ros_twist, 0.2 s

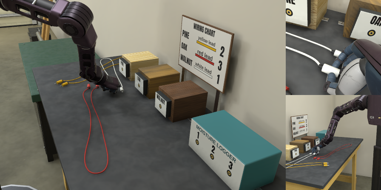R 301 -509 8, 45 15 -88, 32 -95 0, 2, tips 15 29 89, 15 50 91, 5 37 57, -8 34 51, -17 33 46. Base. Camera -826 -738 586, 88 6 -46, 8 -100 2

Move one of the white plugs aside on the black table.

twist: {linear: {x: -0.017, y: -0.004, z: 0.052}, angular: {x: 0.00, y: 0.02, z: 0.19}}
gripper: {position: 0.000}
thumb: {thumb_x: 0.000, thumb_y: 0.006, thumb_z: 0.001}
index: {index_x: 0.004, index_y: -0.008, index_z: -0.003}
middle: {middle_x: 0.000, middle_y: 0.000, middle_z: 0.000}
ring: {ring_x: 0.000, ring_y: 0.000, ring_z: -0.005}
little: {little_x: -0.003, little_y: 0.000, little_z: -0.008}
cmd_vel: {linear: {x: 0.000, y: 0.000}, angular: {z: 0.00}}
